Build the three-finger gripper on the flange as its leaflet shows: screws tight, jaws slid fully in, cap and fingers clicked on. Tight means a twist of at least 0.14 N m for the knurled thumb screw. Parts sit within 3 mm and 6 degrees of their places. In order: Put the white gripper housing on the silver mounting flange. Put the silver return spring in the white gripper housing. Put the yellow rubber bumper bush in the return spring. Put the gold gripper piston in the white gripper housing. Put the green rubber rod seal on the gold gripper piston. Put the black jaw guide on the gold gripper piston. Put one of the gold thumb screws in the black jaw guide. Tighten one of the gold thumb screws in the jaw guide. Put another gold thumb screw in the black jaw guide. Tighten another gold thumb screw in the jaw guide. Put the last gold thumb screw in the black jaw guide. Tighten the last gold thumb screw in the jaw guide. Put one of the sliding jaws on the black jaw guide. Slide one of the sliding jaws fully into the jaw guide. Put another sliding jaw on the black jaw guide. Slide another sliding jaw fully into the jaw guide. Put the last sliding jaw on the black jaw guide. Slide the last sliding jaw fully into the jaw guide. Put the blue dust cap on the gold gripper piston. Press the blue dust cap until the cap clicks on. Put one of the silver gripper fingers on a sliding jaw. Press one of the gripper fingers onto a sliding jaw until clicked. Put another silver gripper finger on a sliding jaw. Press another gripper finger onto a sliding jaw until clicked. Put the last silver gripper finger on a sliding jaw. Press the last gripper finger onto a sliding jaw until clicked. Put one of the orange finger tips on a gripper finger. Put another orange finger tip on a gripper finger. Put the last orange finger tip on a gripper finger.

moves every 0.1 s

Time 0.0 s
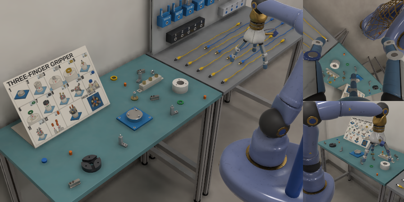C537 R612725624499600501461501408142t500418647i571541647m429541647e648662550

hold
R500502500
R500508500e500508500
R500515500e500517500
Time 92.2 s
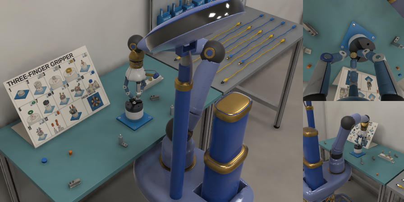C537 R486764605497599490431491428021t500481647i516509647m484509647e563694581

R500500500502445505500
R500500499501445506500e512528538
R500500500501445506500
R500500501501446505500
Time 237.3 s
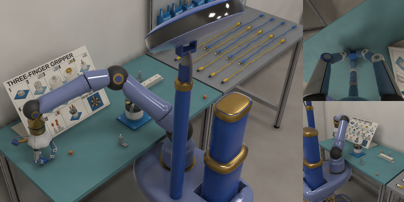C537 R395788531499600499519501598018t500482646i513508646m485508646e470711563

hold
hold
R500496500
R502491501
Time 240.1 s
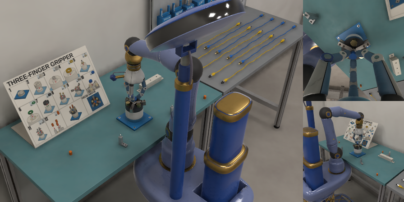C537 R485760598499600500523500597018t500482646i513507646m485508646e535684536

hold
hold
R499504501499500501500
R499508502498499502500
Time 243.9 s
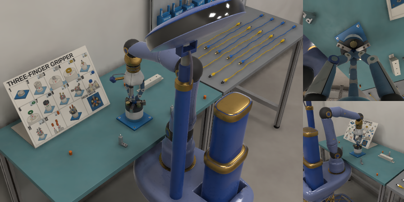C537 R484762599500600502523498597000t500494647i506504647m493504647e535684536

R500509500t500519489i477486483m522488484
R500510500t500527481i468481471m531482472
R501510501i468480470m531482471
Rm530482472
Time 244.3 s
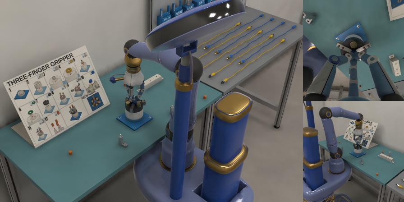C537 R484762598499600502523499597000t500496646i505504646m494504646e535684536

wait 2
R501505501t500522486i473483478m526485479
R501501501t500519489i477485482m522487483
R500498501t500516490i479486484m520488485
R500496500t500515491i480487486m518489487
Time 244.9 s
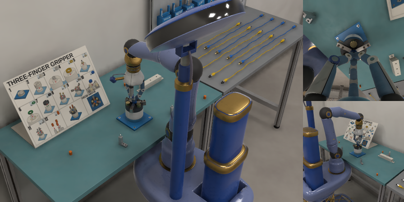C537 R484762599500600501523499597000t500495646i505504646m494504646e535684536

Rt500508494i488491490m512493491
Rt500495498i502500497m498500497
Rt500486500i512506500m489506500
Rt500486501i512507501m488507501
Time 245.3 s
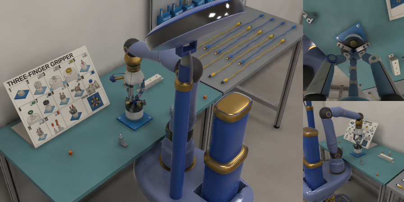C537 R484761599500600501523499597004t500490645i508505645m491505644e535684536

hold
hold
hold
Ri501500500
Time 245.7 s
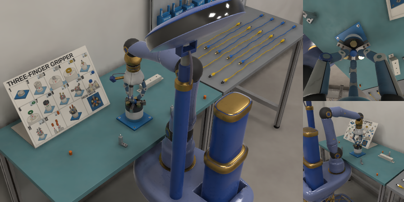C537 R484761599500600501523499597026t500479647i518511647m482510646e535684536

R500504500
R500507500
R500507500
R500506501
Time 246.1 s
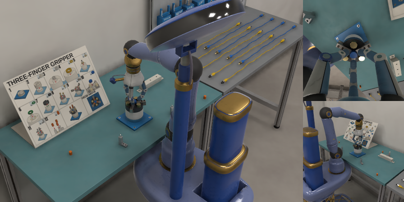C537 R484763599500600501523499597026t500479647i518510646m481511646e535684537

hold
R500501500
Rt500503500i498499500m502499500
Rt500505500i496498500m504498500
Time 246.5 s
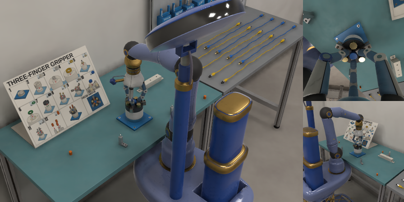C537 R484764599500600501523499597026t500480647i518510646m482510646e535684537

Rt500505500
Rt500505500i496498500m504498500
Rt500501500i499499500m501500500
Rt500505497i494496497m506497497
Rt500509495i489493494m511493494
Rt500511494i486492492m513492492
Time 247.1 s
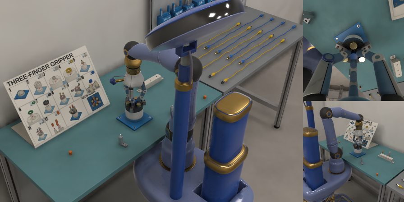C537 R484764599500600501523499597017t500485646i514508646m485509646e535684537

Rm513492493
hold
Rm512493494
R500499500
R500498500
R500497500
R500497500
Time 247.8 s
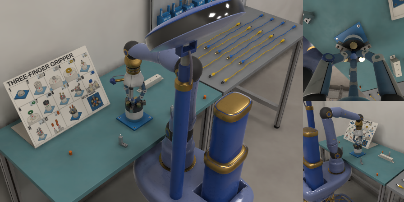C537 R484764599500600501523499597016t500485646i514508646m486508646e535684537

Rt500508497i489494494m510494495
Rt500502500i495498498m504498498
R500500500t500503499i494497497m506497497
Ri493496496m507496496
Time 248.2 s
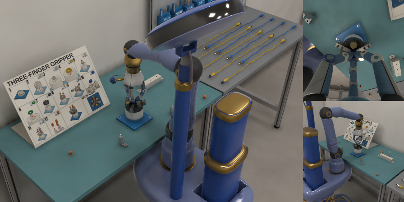C537 R484763599500600501523499597008t500489644i511506645m488506645e535684537

R501499500t500504498m508496496
R501494500t500505497i491495495m509495495
R500490500
R500492500t500505498i493496496m507496496
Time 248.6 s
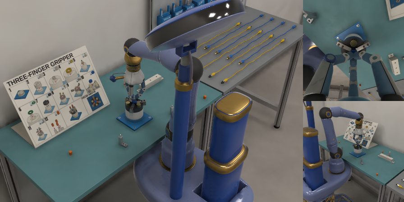C537 R485760599500600502523499597000t500492643i506504642m493504642e535684536

hold
Rt500495504i505503505m495504505
Rt500498504i503502505m497502505
Rt500500503i501501504
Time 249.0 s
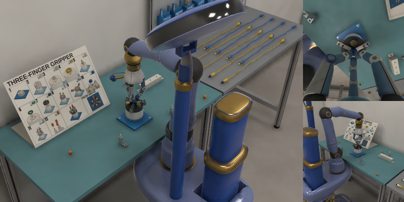C537 R485760599500600501523499597007t500489647i510506647m490506646e535684536

Rt500504501i497498501m502498501
Rt500506500i495497500m505497500
R501501501498500503500i495497500
R502503501496501506500t500502499i497498499
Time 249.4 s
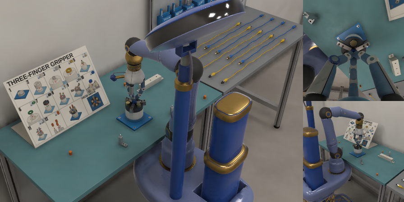C537 R485761599497600499523501597000t500493648i507504648m492504648e536684536

Rt500506497i493496496m506496497
hold
Ri493496496m506496496
R500500500501500499500
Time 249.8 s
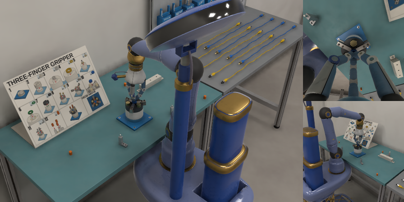C537 R485761599495600498523503597000t500493647i506504648m493504647e536684536

R499501499502500496500
R498503499503499495500m506497497
R498506500
R500507500
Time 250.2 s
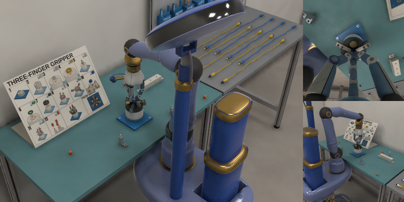C537 R484762599499600501523499597000t500494647i506504647m493504647e535684536

R500509500t500509496i490493494m510494494
R500512500t500519489i478486483m522487484
R500514500t500527481i468481471m532482472
Rt500528480i467480469m533481470
R501514500m532481471
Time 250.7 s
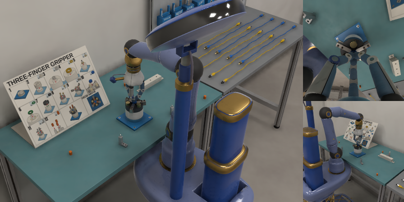C537 R484762599499600502523499597000t500496646i505504646m494504646e535684536

Ri468480470
hold
hold
R500507500t500524484i470481474m529483475
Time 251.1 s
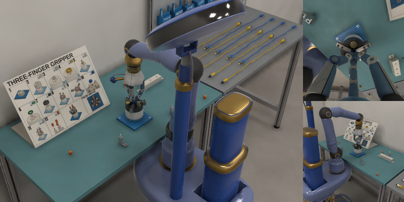C537 R484762598499600502523499597000t500496646i505504646m494504646e535684536

R500502500t500521487i474483479m526485480
R501499500t500519489i477485482m523486483
R501497500t500517490i478486484m521487485
R500497501t500510493i486490489m514492489
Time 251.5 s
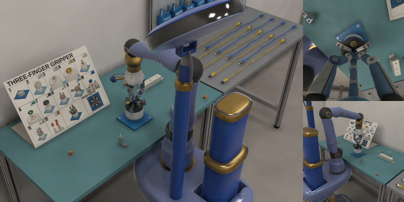C537 R485761599499600501523499597000t500495647i505504647m494504647e535684536

Rt500495498i501499497m499500497
Rt500486500i512505500m489506500
Rt500486501i513507501m488507501
Rt500489501i511506501
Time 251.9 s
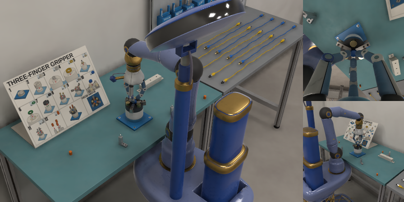C537 R484761599499600501523499597020t500482647i515508647m485509646e535684536

Rm495503501
hold
hold
R500504500
R500507500
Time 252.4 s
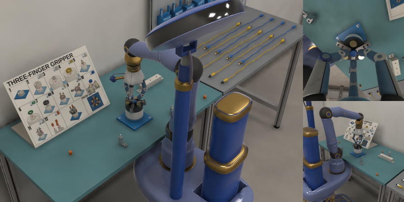C537 R484762599499600501523499597026t500479646i518510646m482510647e535684536

R500508500
R500507500
hold
hold
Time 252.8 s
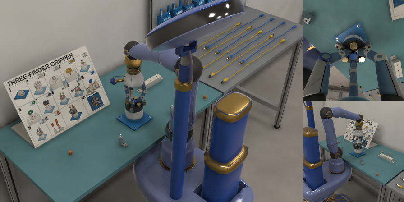C537 R484765599500600501523499597026t500479646i518510646m482510647e535684537

Rt500502500i498499500m503499500
Rt500505500i496498500m505498500
Rm505497500
Rt500505500i496498500m505497500
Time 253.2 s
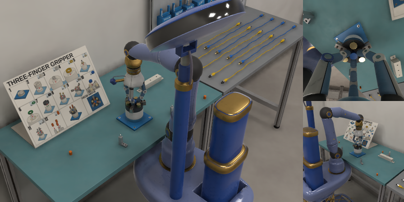C537 R485764599499600501523499597019t500483647i516509647m485509648e535684537

Rt500501500i499500500m502499499
Rt500504498i494497497m507496496
Rt500508496i489494494m512493493
Rt500511494i486492492m515491491
Rm514492492
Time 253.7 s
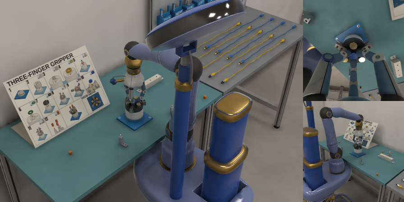C537 R484764599499600501523499597017t500484646i515508646m486508646e535684537

Rt500510495i488493493
Rt500506497i492495496m509494495
R500499500
R500498500
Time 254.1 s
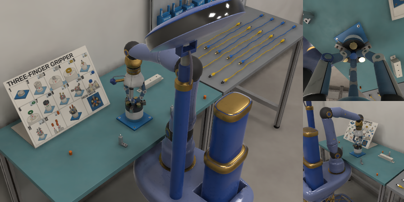C537 R484764599499600501523499597017t500483646i515508646m486508646e535684537

R500498500m509495495
R500498500
hold
Rt500508496i490495495m511494494
Rt500509496i489494494m512493493
Rt500510495i488493493m514492492
hold
R500498500i488493494
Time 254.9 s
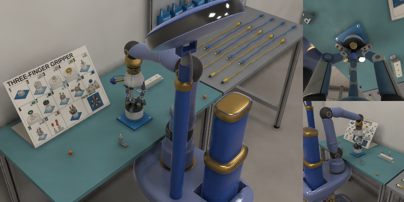C537 R484764599499600501523499597016t500484646i514508646m486508646e535684537

R500497500
hold
Rt500508497i490495495m511494494
Rt500503500i494498497m507497497
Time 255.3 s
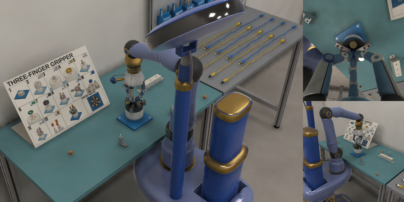C537 R484763599499600501523499597009t500488644i512506645m490506645e535684537

Rt500503499i493497496m508496496
hold
Rt500500499i496498497m504497497
R500500500t500495501i502502500m497502500
Rt500491503i506504502m493504502
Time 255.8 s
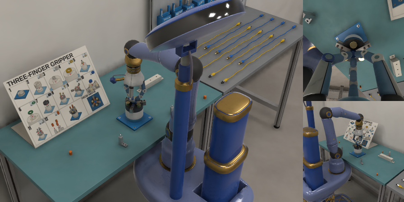C537 R484763599499600501523499597011t500486644i512506644m489506644e535684537

Rt500491503i507505503m492505503
Rm493504502
Rm497502501
hold
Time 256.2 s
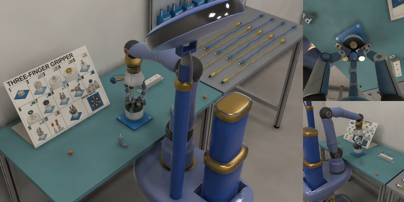C537 R484763599499600501523499597027t500479647i518510647m482511647e535684537

R500496500
R500492498500499500500m499500500
R497489491500493500500
R493488480500484499500
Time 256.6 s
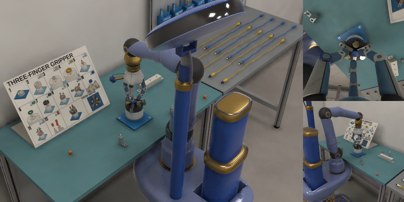C537 R484759596499600501515499599027t500479647i518511647m481511647e536684535

R489493466500470499500
R485500454499460500500
R483508447499455500500
R482514444499453500500
